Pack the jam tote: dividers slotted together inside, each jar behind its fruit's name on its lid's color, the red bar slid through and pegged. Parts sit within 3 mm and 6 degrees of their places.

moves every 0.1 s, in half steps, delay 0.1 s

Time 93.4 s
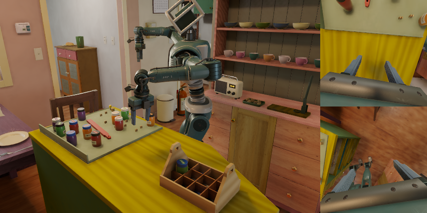C520 R459584737500600500510500599110e522536777 L472621528493599509581500559066e551559519

L452512600498516498500
L454512602496518498500
L456512604496518498500
L460512606498516498500
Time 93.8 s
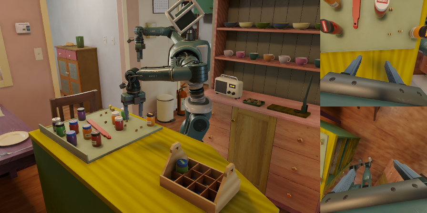C520 R459584737500600500510500599110e522536777 L463623549496600507587500548066e534561517

L462512606498516498500
L462510608496518498500
L464510609496518498500e393522520
L468510607498516500500e397518532
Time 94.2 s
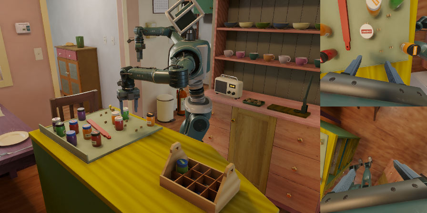C520 R459584737500600500510500599110e522536777 L456625571499600505593499537066e513566520

L470508609498516500500e395514540
L472510609498516498500e394520552
L470510609496516498500
L472512609498516500500
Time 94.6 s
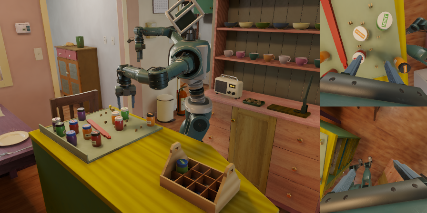C520 R459584737500600500510500599110e522536777 L449627594500600502596499526066e491570530

L476514605498512500500
L480518595498508500500
L483522575
L488524545500502500500
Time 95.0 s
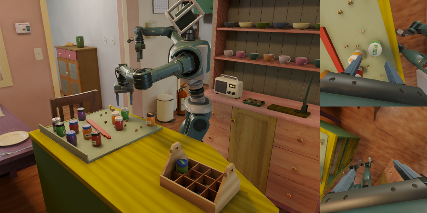C520 R459584738500600500510500599110e522536777 L445631613500600500598500520066e475574544

L495520520
L500512504
L500506500
hold
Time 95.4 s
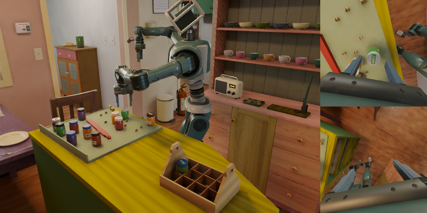C520 R459584737500600500510500600110e522536777 L444634615500600500598500520066e474576546

hold
hold
L500506500502502500500
L500514500
L500524498
